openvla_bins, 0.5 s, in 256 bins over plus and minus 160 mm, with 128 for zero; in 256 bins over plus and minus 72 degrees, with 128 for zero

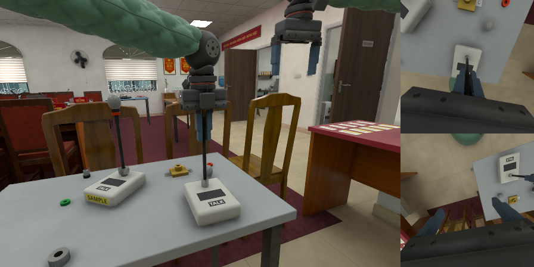R 258 -173 524, 3 97 24, -96 10 -26, 110. L 10 7 502, 3 97 25, 96 -10 27, 12. Camera 316, -3 -97 -25

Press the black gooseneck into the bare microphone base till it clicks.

128 128 127 128 128 128 255 128 127 127 128 128 128 78
